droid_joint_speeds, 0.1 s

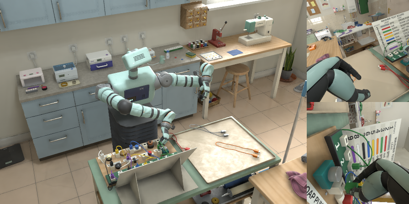R joints 113 18 -99 82 105 -134 134, 567 -29 73, 11 -65 -76, 96 -12 24, 0, tips 10 30 104, 13 47 105, 6 37 53. L joints 27 75 31 118 131 -109 82, 429 333 243, 0 -51 -86, -100 0 0, 16, tips 13 -19 105, 12 -59 105, 5 -36 62. Torso joints 186. Base. Camera 1845 -609 1320, -77 33 -55, 41 91 -2

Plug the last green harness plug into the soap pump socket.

[-0.01, -0.02, 0.01, -0.04, -0.02, 0.01, -0.03, 1.00, 0.000, 0.000, 0.000, 0.000, 0.000, 0.000, 0.000, 0.000, 0.000, 0.00, 0.00, 0.00, 0.00, 0.00, 0.00, 0.00, 0.80, 0.000, 0.000, 0.000, 0.000, 0.000, 0.000, 0.000, 0.000, 0.000, 0.000, 0.000, 0.000, 0.00]
